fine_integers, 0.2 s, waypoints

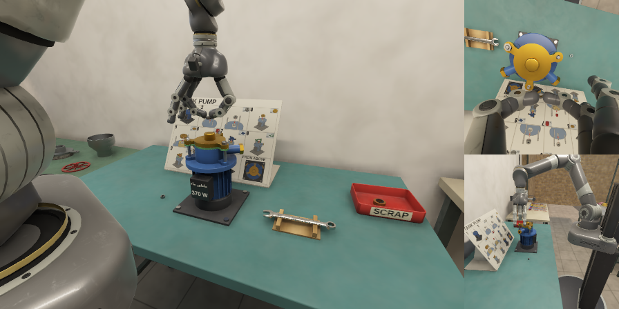R 499 201 246, -1 3 -100, -50 87 3, 5, tips 0 -17 158, 30 95 176, 0 12 160, -30 95 176. Camera 104 -285 371, 66 66 -36, 70 -71 -2
49886,20063,24570,8118,-30315,-437,545,0,-1652,15819,3034,9550,17573,0,1223,16000,-3034,9450,17601

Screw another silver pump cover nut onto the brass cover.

51766,18241,23212,9566,-29861,-275,0,0,-1194,15528,3034,9583,17548,0,301,15492,-3034,9486,17582
